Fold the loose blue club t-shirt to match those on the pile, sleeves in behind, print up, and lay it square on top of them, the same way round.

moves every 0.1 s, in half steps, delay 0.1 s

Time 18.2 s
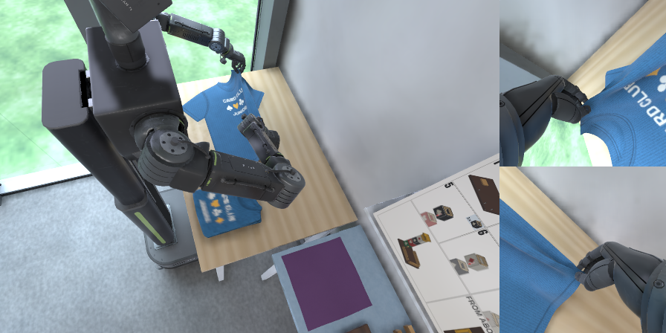C562 R538722398500600501595500531000t515538601i519551605m503551605r490545603l477546592e537653322 L505722502500600500405500469000t515462602i519449606m504451605r489456603l476455592e414650487

R453446484e536394549 L452446483500500500500
R454450482e532384558 L452448483
R458452480e522388561 L457452478e475420512
R458454480499502498500e513394560 L460454477499502498500
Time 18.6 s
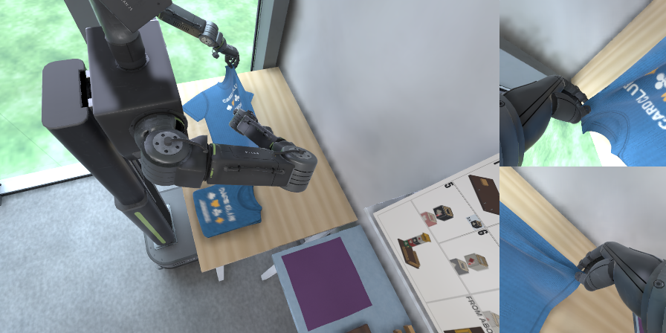C562 R532715397500600501595499531000t515538601i519551605m503551605r490545603l477546592e542641328 L498715500500600501405501468000t515462602i519449606m504451605r489457603l476455592e410638490

R458454480m501491496e503400563 L459454477
R456456481498500496500e495406564 L455454484e423528459
R457460483e488412565 L454456486501500497500e424538451
R459464484498500496500e483420563 L455462488e432544448
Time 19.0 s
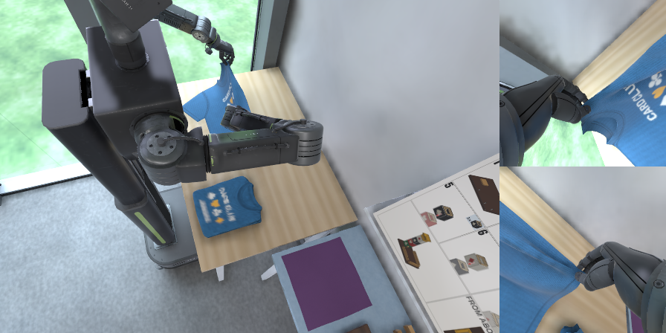C562 R524707394502600501595498531000t515538601i519551605m504551605r490545602l477546592e542622339 L491707496502600500405502469000t515462602i519449606m504451605r489457603l476455592e398638485

R462466485e479428558 L459466488501500497500e440546446
R465470486501500497500e477436555 L462468489501500497500e450540450
R467474487501500497500e476444549 L466472489e457534454
R470476488e476452544 L470476488501500497500e464526460
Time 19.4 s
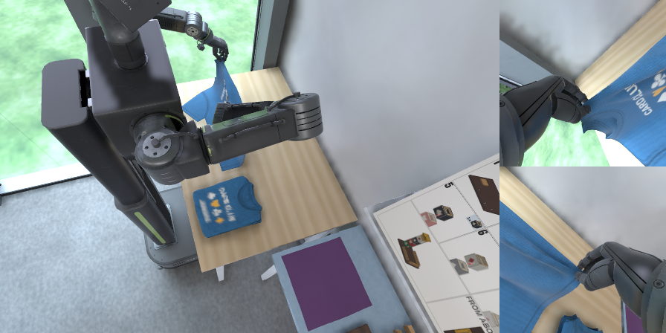C562 R519703392503600502595496531000t515538601i519551605m504551605r490545602l477546592e540613346 L486703495503600501405504469000t515462602i519449606m504451605r489457603l476455592e391643478

R474480488e477460540 L473478490e471522467
R478482490499500498500e479468532 L476482491501500497500e477520469
R481486493e481476526 L481486491e480520472
R481488493e487482519 L481488493e485518478
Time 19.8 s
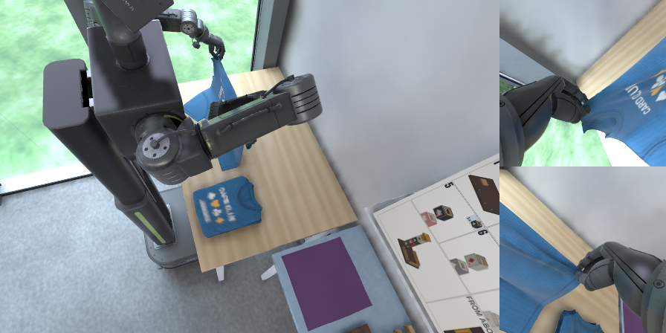C562 R516700391504600502595495531000t515538601i519551605m504551605r490545602l477546592e536605353 L482700494505600501405505469000t515462602i519449606m504451605r489457603l476455592e385648471

hold
R499500498e501502497 L495498498
Re507506490
hold
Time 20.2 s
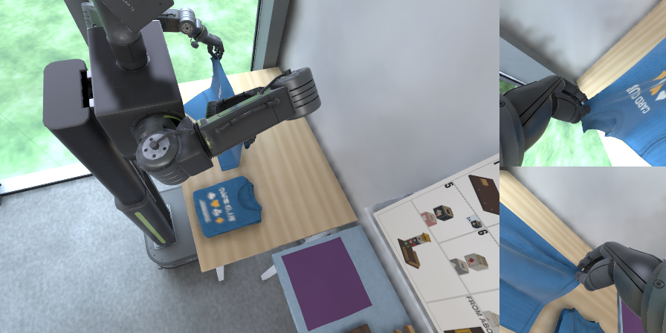C562 R515700391505600501595495531000t515538601i519551605m504551605r490545602l477546592e535605354 L482700494505600501405505469000t515462602i519449606m504451605r489457603l476455592e384648470

hold
hold
hold
L497498499
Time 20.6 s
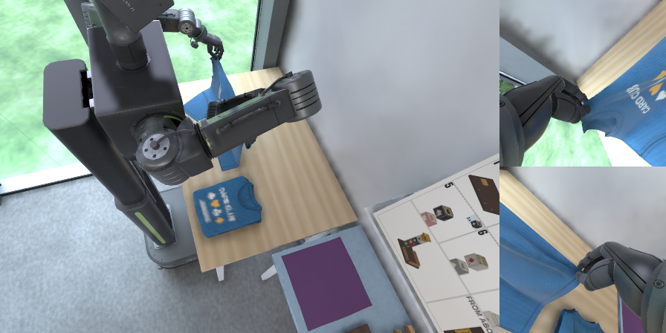C562 R515700391505600501595495531000t515538601i519551605m504551605r490545602l477546592e535605354 L482700493505600501405505469000t515462602i519449606m504451605r489457603l476455592e384648470

hold
hold
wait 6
Le505528487
Le509562467
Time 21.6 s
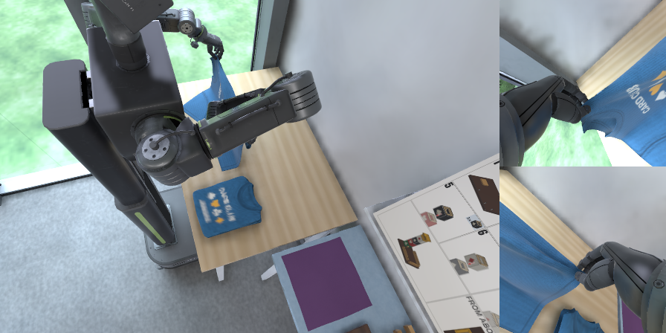C562 R515700390505600501595495531000t515538601i519551605m504551605r490545602l477546592e536605354 L482699493505600501405505469000t515462602i519449606m504451605r489457603l476455592e384649470

L497498499e517592450
Le527604439
Le538608434
Le538588445
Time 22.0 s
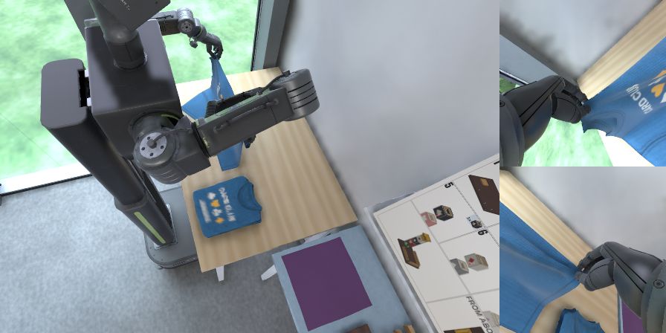C562 R514700391505600501595495531000t515538601i519551605m504551605r490545602l477546592e536605354 L481699494505600501405505469000t515462602i519449606m504451605r489457603l476455592e386660464

hold
R497498499
hold
hold
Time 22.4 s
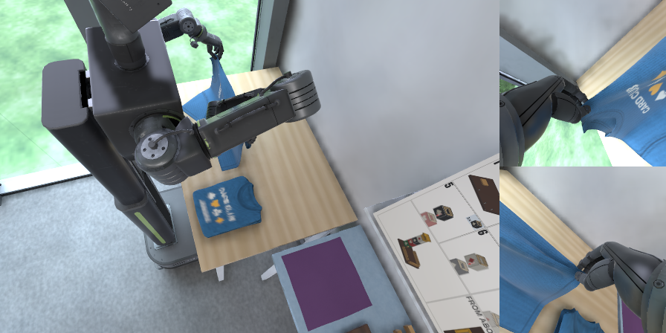C562 R515700391505600501595495531000t515538601i519551605m504551605r490545602l477546592e536605354 L481699494505600501405505469000t515462602i519449606m504451605r489457603l476455592e390671457

hold
hold
hold
hold
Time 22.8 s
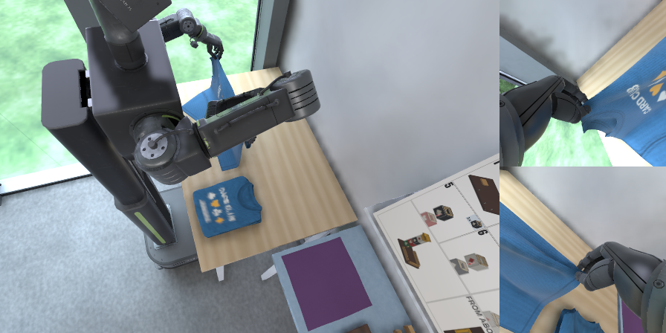C562 R515700391505600501595495531000t515538601i519551605m504551605r490545602l477546592e536605354 L481699494505600501405505469000t515462602i519449606m504451605r489457603l476455592e390671456

hold
hold
hold
hold
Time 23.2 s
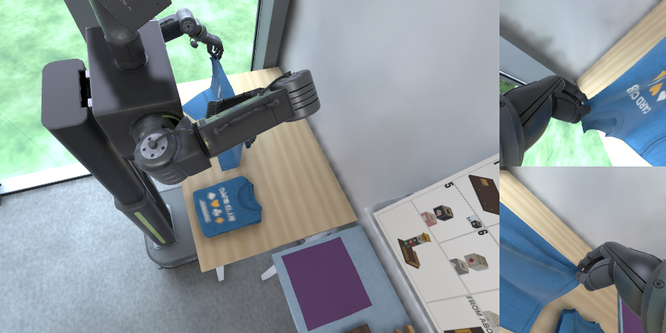C562 R515700391505600501595495531000t515538601i519551605m504551605r490545602l477546592e536605354 L481699494505600501405505469000t515462602i519449606m504451605r489457603l476455592e390671456

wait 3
L501500497
R507504501501500502500 L509504500499500503500
R519510502500500504500e512510479 L519510502498500505500
R529518506499500507500e521522464 L529518506498500510500
R536524507498500510500e520526462 L536522510499500512500
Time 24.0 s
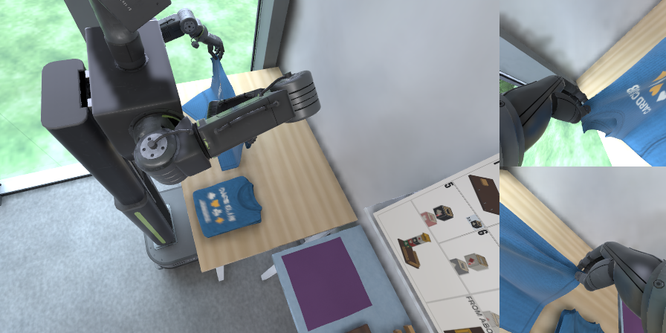C562 R516700391504600501595496531000t515538601i519551605m504551605r490545602l477546592e536606353 L482700494504600501405504469000t515462602i519449606m504451605r489457603l476455592e392671458

R542530509497500512500e518526463 L541528512499500512500
R543534511498500514500e519530460 L543534513497500512500
R545540512498500514500e521542455 L545540512497500512500
R546546514498500514500e519554456 L545546512495500513500
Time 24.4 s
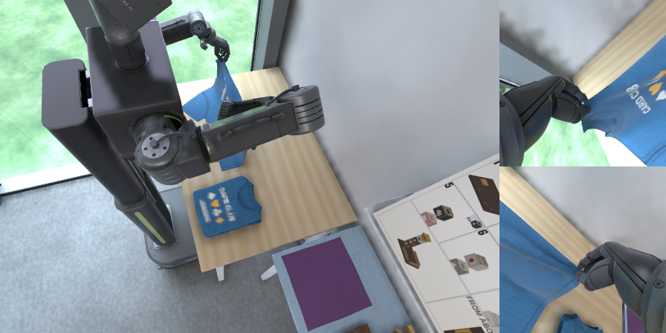C562 R523706393497600499595504531000t515538601i519551605m504551605r490545602l477546592e540611345 L490706496496600499405496469000t515462602i519449606m504451605r489457603l476455592e401671465

R548550513495500513500e517562457 L547548511496500515500
R547552511495500513500e512566459 L546550514496500515500e545508521
R544552510497500512500e509566463 L543550513497500512500t501477487e567512520
R543550511497500512500e505568464 L543548511497500512500
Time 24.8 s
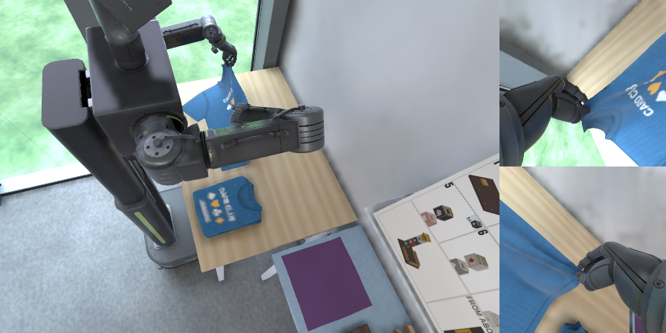C562 R530714396489599496594512531000t515538601i519551605m504551605r490545602l477546592e543621338 L497714499488599496406487470000t515462602i519449606m504451605r489457603l476455592e411673470

R539548508497500512500e502564471 L540546510497500512500
R536544507497500512500e499560474 L536542510499500512500
R532538507498500510500e497552479 L530536508498500510500
R527532505500500509500e496542486 L525528506499500507500
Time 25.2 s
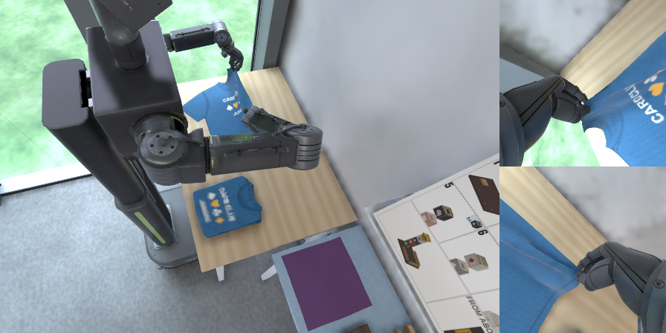C562 R536720398483598494593518530000t515538601i519551605m504551605r490545602l477546592e543629335 L502721500482598494407481470000t515462602i519449606m504451605r489457603l476455592e418674471

R517520503e497526493 L517518503
R509510500e497518495
Re499508498
L498498496500500500500
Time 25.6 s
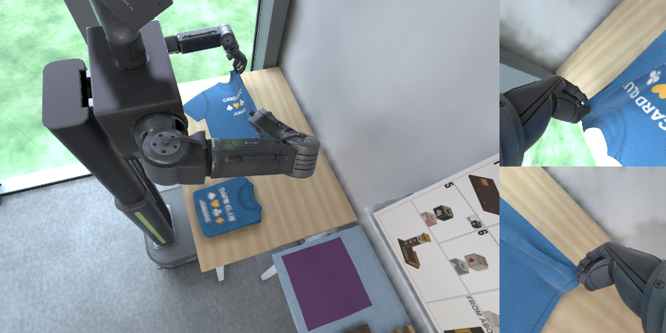C562 R539725399479597494593522530000t515538602i519551605m504551605r490545602l477546592e542634333 L506725502478597493407478470000t515462602i519449606m504451605r489457603l476455592e424675472

hold
hold
L499498498
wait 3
R502506499 L504506498501500502500
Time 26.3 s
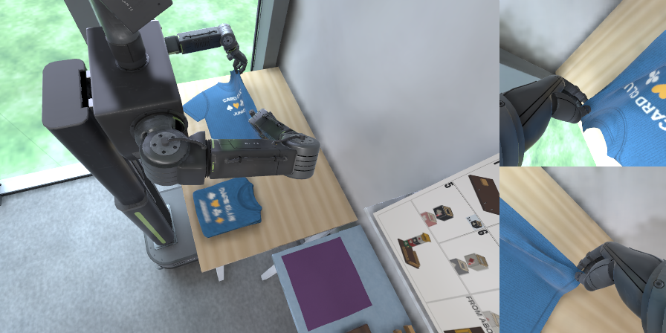C562 R539725399479597494593522530000t515538602i519551605m504551605r490545602l477546592e542634333 L506725501478597493407477470000t515462602i519449606m504451605r489457603l476455592e424675472

R507514501499500503500e496520500 L509514500499500503500
R514522502498500505500e493534494 L515522504498500505500
R521528503498500505500e492536497 L520528504498500505500
R527532505499500507500e491534504 L525530506499500507500
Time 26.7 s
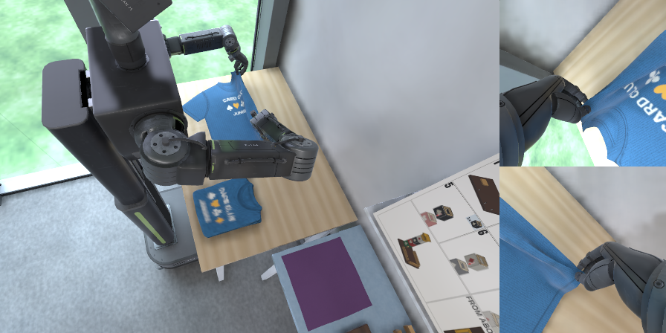C562 R541728399477597493592524530000t515538602i519551605m504551605r490545602l477546592e542638332 L508728502476597492408475470000t515462602i519449606m504451605r489457603l476455592e428676471

R530536508499500507500e488538503 L530534508499500507500
R536536510497500508500e486544507 L536536510497500508500
R540538510498500510500 L541538512498500510500
R543538513498500510500 L545534512498500510500
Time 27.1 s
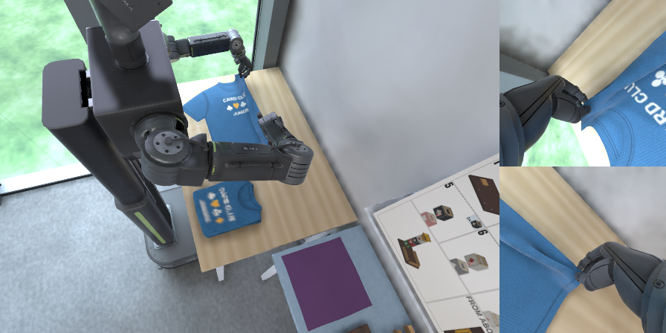C562 R546733401473596491591529530000t515538602i519551605m504551605r490545602l477546592e540642333 L512733504472596491409471471000t515462602i519449606m504451605r489457603l476455592e434677471

R546536514498500510500 L547532511498500510500
R548530513499500507500 L548528513499500507500
R546526514499500507500 L548526513499500507500
R545522512 L544522510
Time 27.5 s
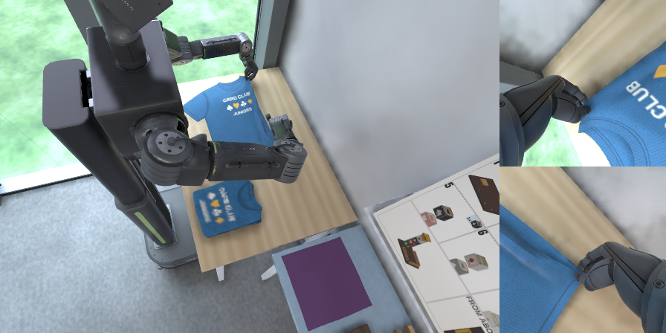C562 R553739403467594490589534529000t515538602i519550605m504551605r490545602l477546592e538648336 L520739506467594489411466471000t515462602i519449606m504451605r489457603l476455592e447676470

R541520512500500504500 L543518511500500504500
R537516509499500503500t501521488 L537514509
R530512508 L530510508502500504500
R520506504 L519504502501500502500
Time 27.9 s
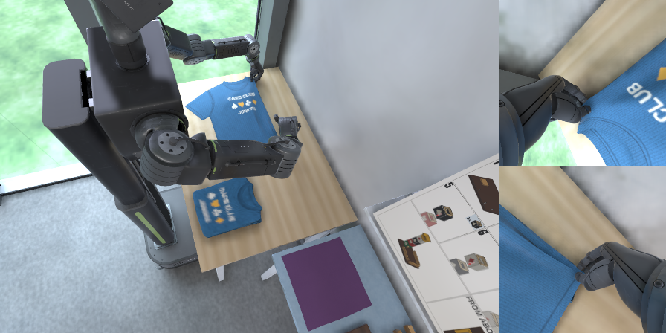C562 R560742406464593489588537529000t515538602i519550605m504551605r490545602l477546592e534652343 L527743509465593488412463471000t515462602i519449606m504451605r489457603l476455592e462672469

hold
hold
hold
hold
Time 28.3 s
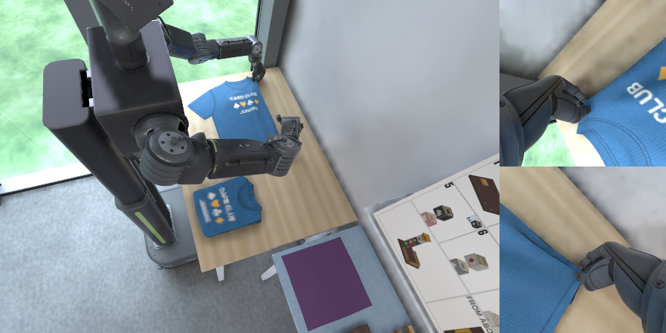C562 R562743406465593489588537529000t515538602i519550605m504551605r490545602l477546592e533653344 L528743509464593488412462472000t515462602i519449606m504451605r489457603l476455592e465671468

L499498498
Rt501518491i498485495m500491497 Lt501477487
Rt500513494i498488496m500493498 L499496498t500484492i498516494m500506497r500499500l500499500
Rt500511496i498489497m500494498 Lt498498499i498507498m500501499r500495500l500495500
R498496496t500507497i499492497m500496498r500501500l500501500 L498494496t497509502i499501499m500498500r500494500l500493500
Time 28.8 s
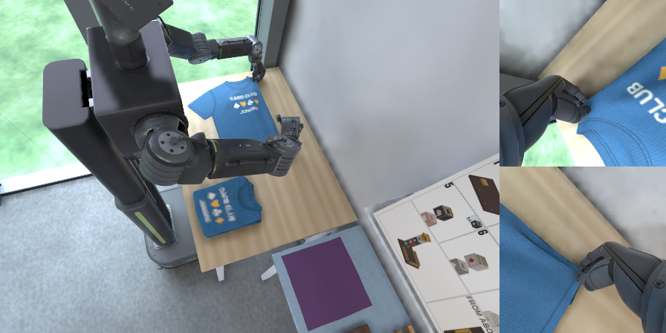C562 R562743406465593489588537529001t515537602i518550605m503550605r490545602l477546592e533653344 L529743509464593488412462471000t515462602i519449606m504451605r489457603l476455592e465670468

Rt499498500i500498499m500499499r500504500l500505500 L498494496t498510502r500494500
R501494497t498490502i500503500m500503500r500509500l500507500 L498494496t498513501i500496499m500495500r500493500l501493500
Ri500502500m500502500r500506500 L499494498t499507501i500497500m500498500r500496500l501497500
R501494497t498487502i500507500m500506500r500507500l500506500 L499494498t500506500i500495500m500495500r500494500l500494500
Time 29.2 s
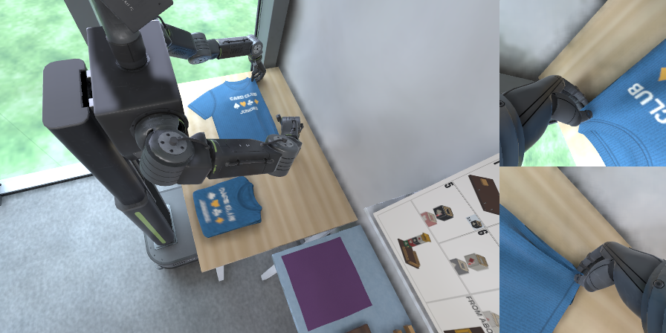C562 R562743406465593489588537529004t514533603i517550605m503550605r490549602l477550592e534653344 L529743509464593488412462471010t513472604i518450605m503449605r489450602l476448592e465671468

Rt500495501i500502500m500502500r500502500l500503500 L499492498t500502500
R499494498t500494500i500506500m500505500r500506500l500506500 Lt500503500i500495500m500495500r500495500l500495500
R499494498t500499500i500502500m500501500r500502500l500503500 L499492498i500497500m500497500
R499494498t500496500i500505500m500505500r500505500l500506500 L501492497t500504500i500496500m500496500r500496500l500496500
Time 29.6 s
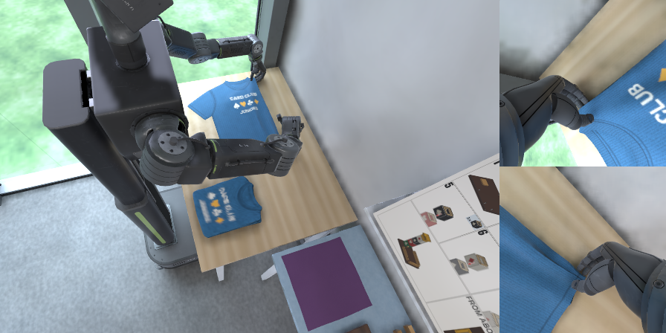C562 R562742406465593489588537529019t512523605i517555605m503555605r490555602l476556592e534652343 L529742509464593488412462471020t512477604i518445605m503444605r489444603l477442592e465670469

R501492497t500499500i500501500m500502500r500502500l500502500 L501492497m500498500
R504488498501500497500t500496500i500504500m500505500r500505500l500504500 L504488498501500497500t500504500i500496500m500497500r500497500l500497500
R504484500502500495500t500498500i500501500m500501500r500502500l500501500 L504482498502500495500l500498500
R506476499503500492500t500496500i500504500m500504500r500504500l500504500 L506476499503500492500t500503500i500497500m500497500r500497500l500497500
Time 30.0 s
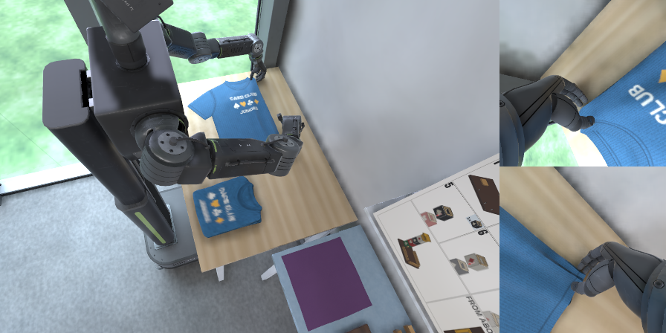C562 R563741406465593489588537529025t512521605i517558605m503559605r489559603l476561592e534652343 L529741509464593488412463471028t512481604i518440605m503441605r489440603l477438592e465670469

R509472500504500489500t500498500i500502500m500501500r500501500l501502500e512476497 L506472499504500489500m500497500
R508468498505500487500t500496500i500504500m500504500r500503500l501504500e514474493 L506468499505500487500t500503500i500498500m500497500r500497500l500497500
R504468500504500485500t500498500i500501500m500501500r500501500l500501500 L504466498506500484500i500498500m500497500
R496464495506500484500t500496500i500504500m500504500r500504500l500504500 L496464497505500482500t500503500i500497500m500497500r500497500l500497500
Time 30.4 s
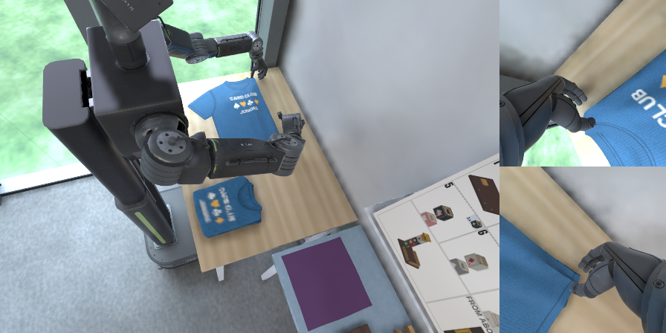C562 R565737407471595491591530530033t512517605i517563605m503563605r489563603l477565592e537647341 L531737510470595491410469471035t512484604i518437605m503437605r489436603l477435592e460672470

R488462493505502482500t500498500i500502500m500501500r500502500l500501500 L489460494505500482500
R478458490507500481500t501495500i500504500m500504500r500504500l500504500 L478458490505500482500t501504500i500496500m500497500r500496500l500496500
R472456491507500481500i500503500 L473456489507500481500
R476468491505500487500 L477468489504500485500
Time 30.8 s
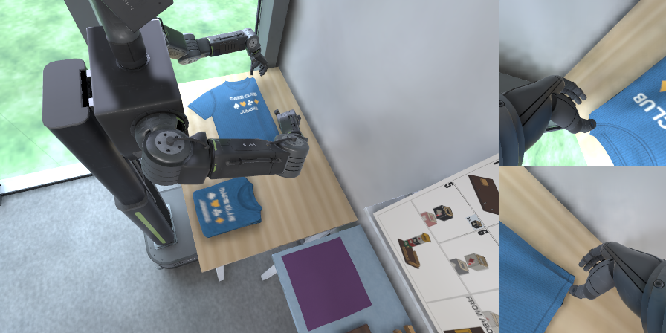C562 R563731406481598494593520530040t512513605i517566605m503566605r489566603l477568592e539643337 L530731509480598494407479470041t512487604i518433605m503433605r489433603l476431592e450675471

R486480493t500499500 L486480493t500501500
hold
hold
hold
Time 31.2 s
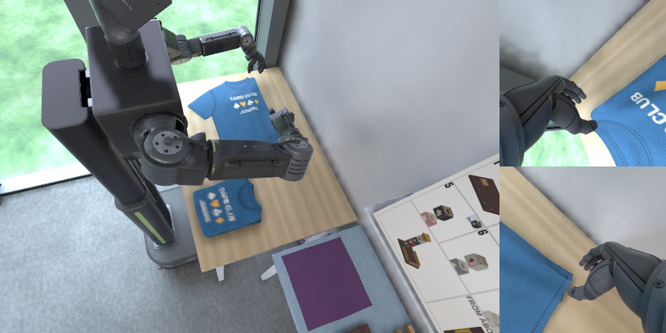C562 R561728406485599496594515530044t513511605i517567605m503567605r489567603l477569592e540641335 L528728509485599495406484469044t513489604i518432605m503432605r489432603l476430592e446675471

hold
L496496497
hold
R498500496
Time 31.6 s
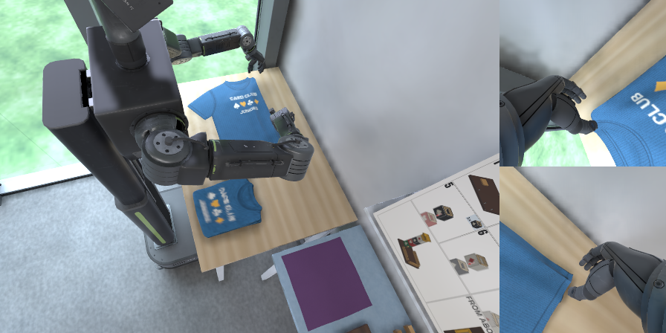C562 R561728406485599496594516530044t513511605i517567605m503567605r489567603l477569592e540641335 L528728509485599495406484469044t513489604i518432605m503432605r489432603l476430592e446675471

hold
R497500495
hold
hold
hold
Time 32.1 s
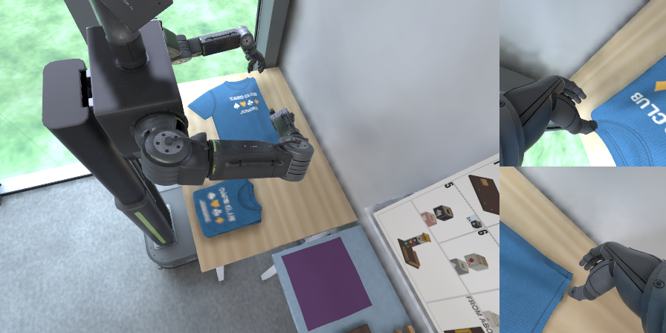C562 R561728405485599496594516530044t513511605i517567605m503567605r489567603l477569592e540641335 L528728509485599495406484469044t513489604i518432605m503432605r489432603l476430592e446675471

hold
R492498497501498497500m500501500r500501500l500501500 L491498495501500497500
R484496494503496496500t500499500i500501500 L485496492503498496500t500501500m500499500
R473496490504494494500 L474494488504498494500
R465496487505492491500i500502500m500501500r500502500l500501500e505494487 L466494485503496492500i500499500m500498500r500499500l500499500
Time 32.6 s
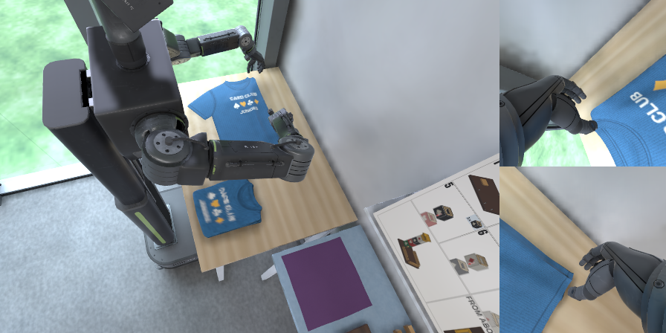C562 R559728405487599496594514532045t513510605i517568605m503568605r489568603l477570592e541641334 L526728508487599496406486469045t513490604i518432605m503432605r489432603l476430592e443676471

R456496485504488489500t500499500m500501500 L456496481504496489500t500501500m500499500
R447498485506486489500t500498500m500502500l500502500 L448498478503494488500t500502500i500498500m500498500r500498500l500498500
R440500480505486487500i500501500 L440500475503494488500m500499500
R433502478506488489500i500501500r500501500 L433502474503494488500m500499500r500498500
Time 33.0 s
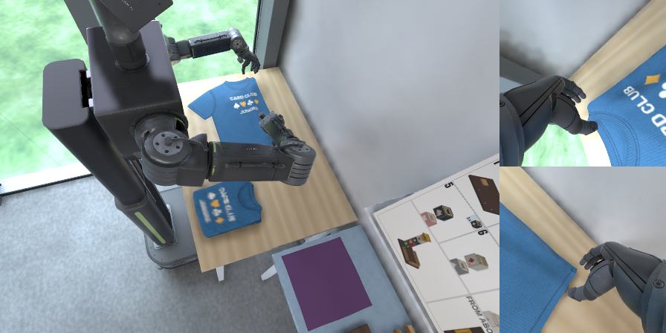C562 R553727403492600498592508538047t513509605i517569605m503569605r489570603l476572592e541641332 L520728506492600498406492466047t513491604i518431605m503430605r489430603l476428592e435678470

R425506477504488489500e497514484 L427504472504494489500
R422510475505490491500e495518489 L423508472505496491500
R419512474503492492500 L420512471504498494500
R417514473 L418516472502498495500
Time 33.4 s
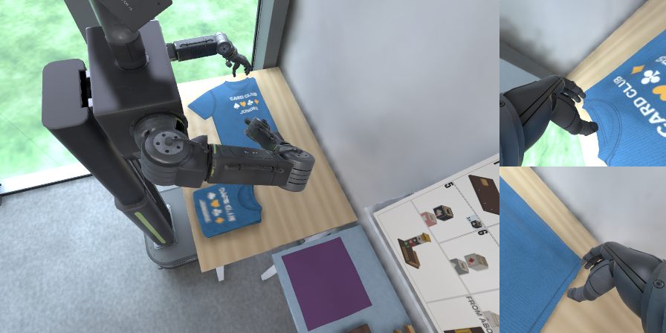C562 R542729400499600500590501543049t513508605i518570605m503570605r489571603l476573592e541643328 L509729502498600500407498463049t513492604i518430605m503430605r489429603l476428592e421679466

R414522472 L414520472
R411530471500498500500e484540503 L411528471
R417538473e481542507 L417536473
R427542477e480542509 L428542474
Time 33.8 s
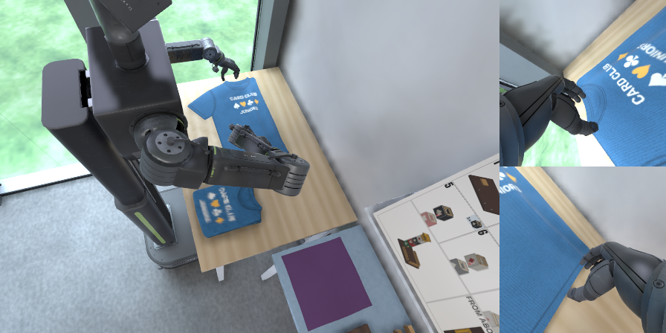C562 R528732396500600500589499545049t513508605i518570605m503570605r489571603l476573592e539648327 L496732497500600500407500463049t513492604i518430605m503430605r489429603l476428592e407678461

R448546482e479542507 L447546481
R463546486e481538507 L463546486
R478542490e483530506 L479542492
R486536493e487522506 L486536493
